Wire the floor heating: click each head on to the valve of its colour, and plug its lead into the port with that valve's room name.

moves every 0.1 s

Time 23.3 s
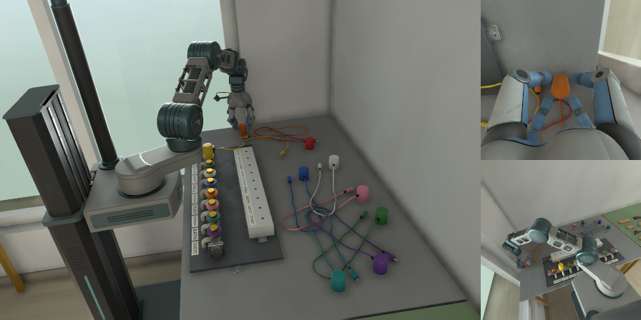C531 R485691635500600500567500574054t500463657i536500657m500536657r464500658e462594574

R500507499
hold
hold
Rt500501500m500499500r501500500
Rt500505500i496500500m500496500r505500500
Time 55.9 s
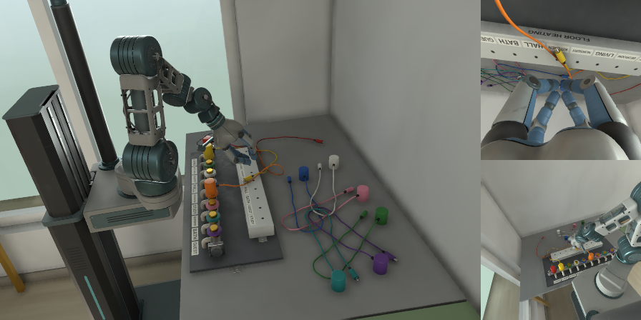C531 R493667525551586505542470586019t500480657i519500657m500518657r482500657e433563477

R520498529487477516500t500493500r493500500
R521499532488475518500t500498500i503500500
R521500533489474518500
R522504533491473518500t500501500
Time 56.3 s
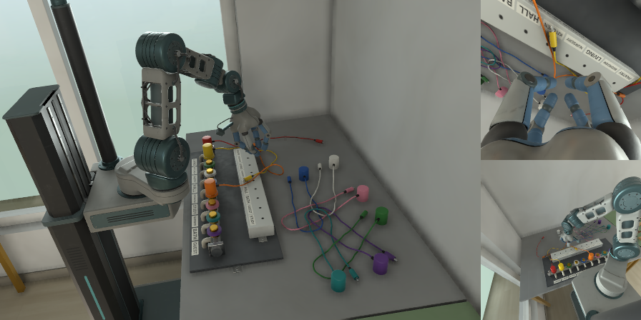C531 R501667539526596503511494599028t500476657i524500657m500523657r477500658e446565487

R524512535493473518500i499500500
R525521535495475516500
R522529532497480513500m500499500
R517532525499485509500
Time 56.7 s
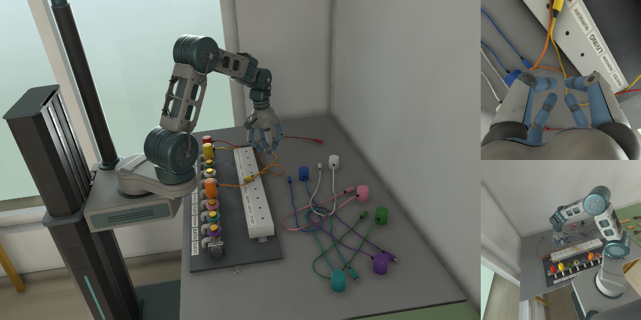C531 R509677553503600500478501598027t500477657i523500657m500523657r477500658e464573505

R510525515500491505500
R504516507
R501507502501499500500
R500502500
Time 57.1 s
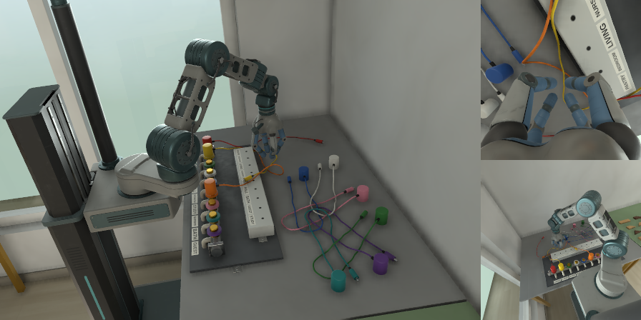C531 R511683556500600500472500596027t500477657i523500657m500523657r477500658e471578512

hold
hold
R499501498499500503500t500501500i499500500r501500500
R498503494499498506500t500508497i487500494m500488495r513500494
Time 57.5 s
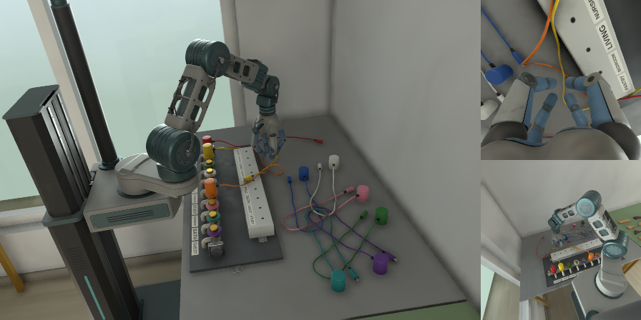C531 R510683556497600499472500596026t500478657i522500657m500522657r478500657e471578511

R496506491499496510500t500503500i497500500m500497500r503500500
R494508487498496514500t500509495i484500492m500485492r516500492
R494509486498495516500t500499502i504500503m500503503r496500503
R494510486499495516500t500507497i489500495m500489495r511500495
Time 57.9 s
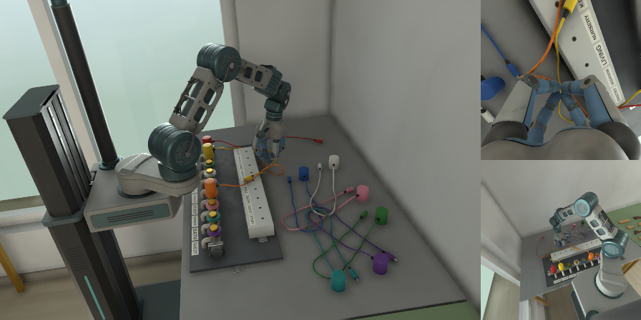C531 R508687550478597496466496594011t500484655i514500654m500514655r486500655e478582512

R495511488499495513500t500496503i507500504m500507504r493500504
R496513491499497510500i506500503r494500503
R498515495
R499516498500499502500
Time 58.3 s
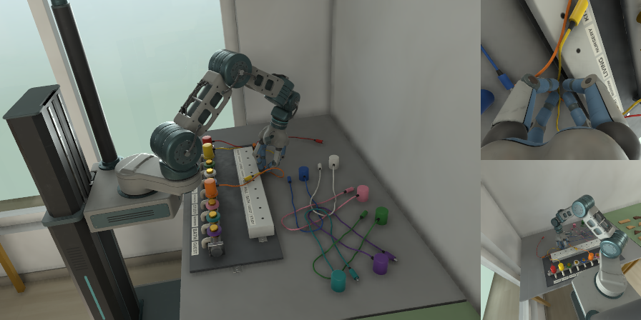C531 R506692547467594493463493593019t500481657i518500657m500519657r482500657e485587513

R499513499
R499509500
R499506500i505500502
hold
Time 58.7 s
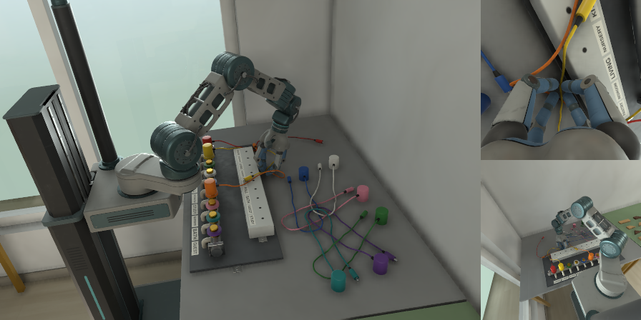C531 R506695547466594493462493592019t500481657i515500656m500519657r481500658e487589514

R498502500i508500503
Ri509500503
Rt500504500i501500503m500495500r505500500
Ri500500502
Rt500505500i499500502r505500500
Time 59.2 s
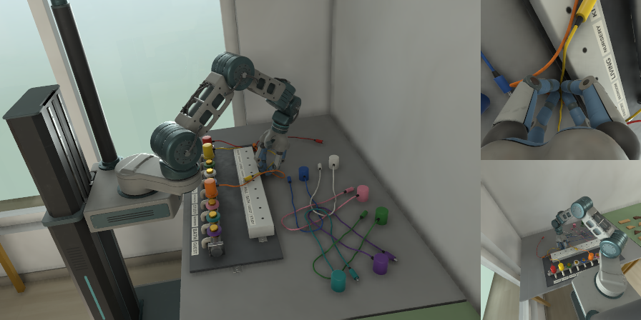C531 R506695547466594493462493592013t500484657i513500656m500516657r485500658e487590514

Rt500505500i497500501m500495500r505500500
Rt500505500i497500501m500495500r505500500
Rt500506500i496500501m500495500r506500500
Rt500507499i495500500m500494500r506500499
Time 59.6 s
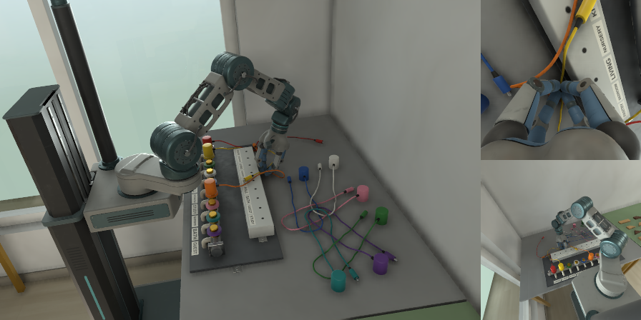C531 R506696547466594493462493592008t500486659i511500659m500513659r488500659e487590514

Rt500503498i493500499m500493499r508500499
Rt500502498i492500499m500492499r508500499
Ri496500498m500490498r509500498
Rm500489497r509500497
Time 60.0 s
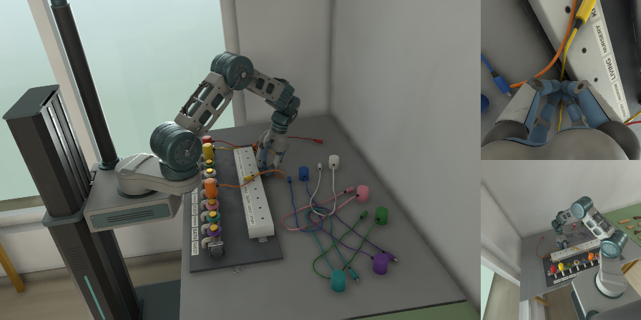C531 R506696547467594493462493592007t500486659i511500660m500512661r489500661e487589514

Rt500507497i489500494m500489494r511500494
Rt500510495i484500492m500485491r516500491
Rt500512494i481500490m500481488r519500488
Rm500482489r518500489
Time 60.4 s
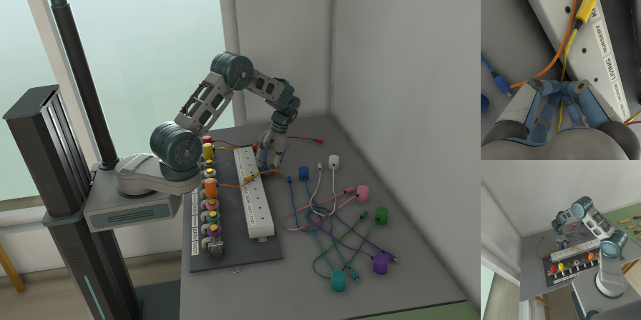C531 R506696547467594493462493592004t500488658i510500659m500511660r491500659e487589514

hold
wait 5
R503499502
R506498505
R512496509
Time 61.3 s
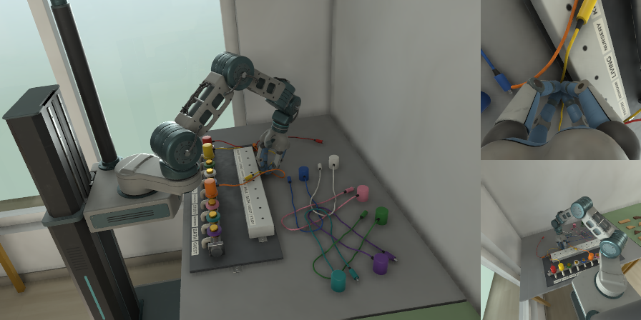C531 R507695548467594493462493592004t500488658i510500659m500511660r491500659e487590514

R516495512
R519495514
R521495516501500499500
R523496518501500496500
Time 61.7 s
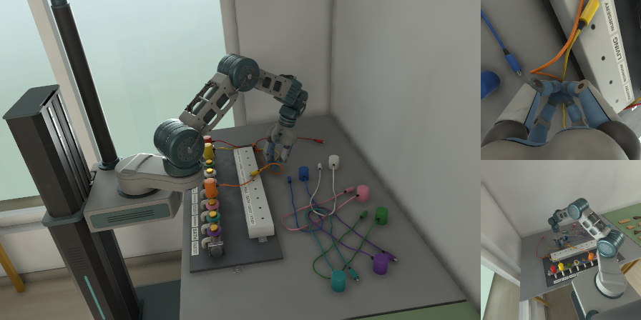C531 R515693554467594494462493592004t500488658i510500659m500511660r491500659e491593518

R524499519501500494500
R525500520501500492500e503511511
R527501521501500491500
R527502521502501490500
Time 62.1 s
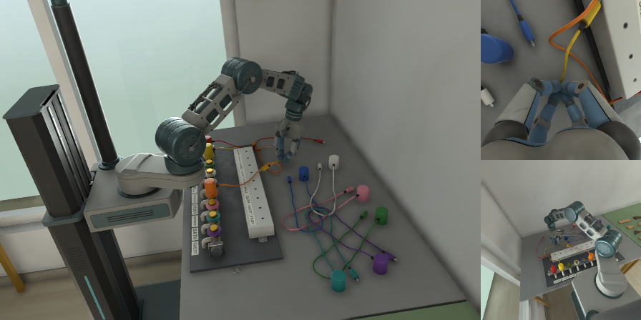C531 R525693563477597495462495592004t500488658i510500659m500511660r491500659e493597524

R527502521502500490500
R527502521502500490500
R527502521501500490500
R526502521501500491500
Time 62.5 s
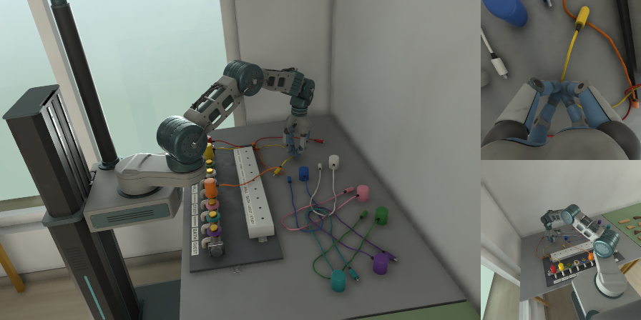C531 R537694572490599498462498592004t500488658i510500659m500511660r491500659e494601530

R524501519501500491500
R518501514501500493500
R512501509501500495500
R506500505
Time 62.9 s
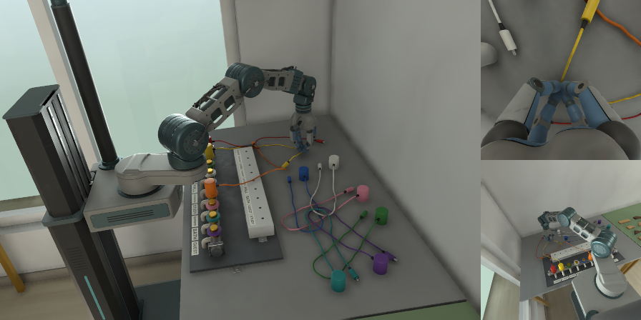C531 R545694578499600499461500592004t500488658i510500659m500511660r491500659e494604535

hold
hold
hold
hold
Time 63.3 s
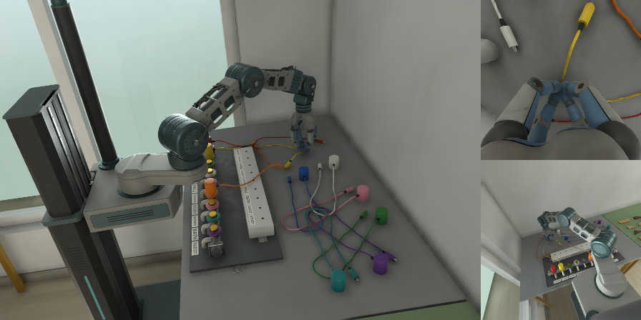C531 R546694579500600500461500592004t500488658i510500659m500511660r491500659e494604535

hold
Rt500506496i489500493m500489493r510500493
Rt500498498i501500496m500501496r498500496
Rt500492499i510500498m500509498r489500498
Rt500492500i511500499m500510499r489500499
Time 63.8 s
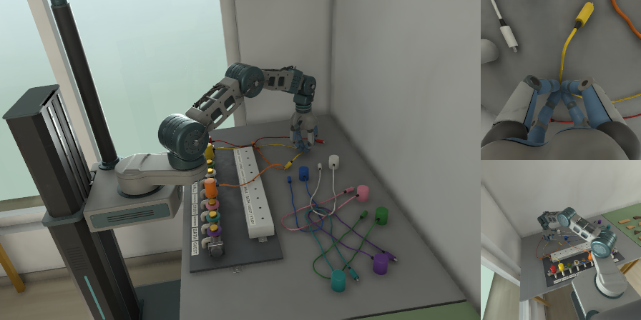C531 R546694579500600500461500592013t500483657i515500657m500515657r486500657e494604535

Rt500493501i510500500m500508500
Rt500498500i504500500m500504500
Rm500501500
Rt500501500
hold
R500499500
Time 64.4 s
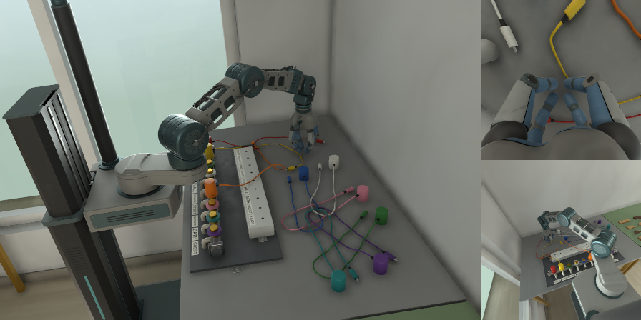C531 R546694579500600500461500592022t500480657i521500657m500521658r479500657e494604535

R500494500
R500488500
R498479500500503500500
R495473500500508500500
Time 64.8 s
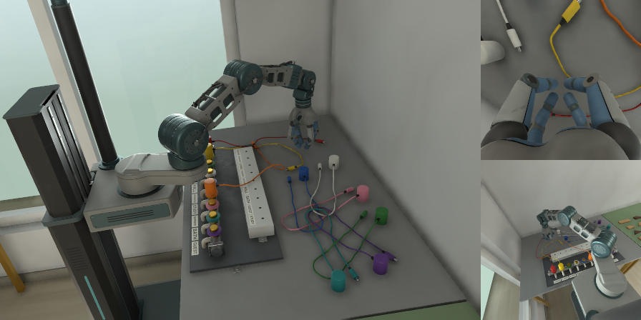C531 R545688579500600500464500593022t500480657i521500657m500521658r479500657e493602534

R488474499500519500500
R481479499500529500500
R475484499500538500500e484483491
R472487499500543501500
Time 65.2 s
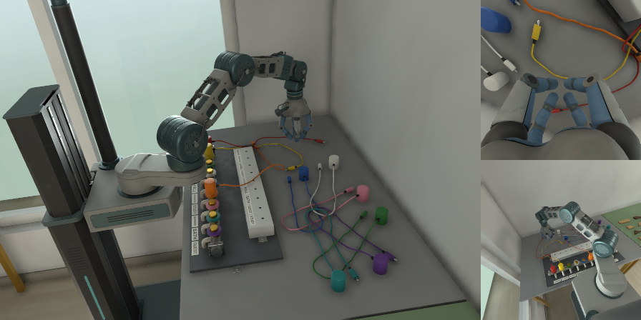C531 R537680578501600500509500600022t500480657i521500657m500521658r479500657e488593531

R471492499499545503500
R472496500498545504500
R473501500496545507500
R473503499495546509500
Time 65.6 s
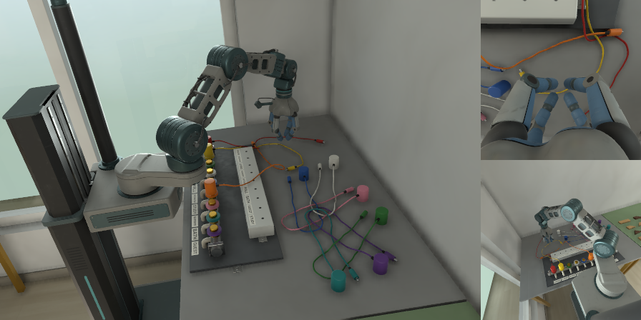C531 R524678577493600498568507573022t500480657i521500657m500521658r479500657e483588529

R474505499493546509500
R474506499491545509500
R473506499490544508500
R474507499489544507500
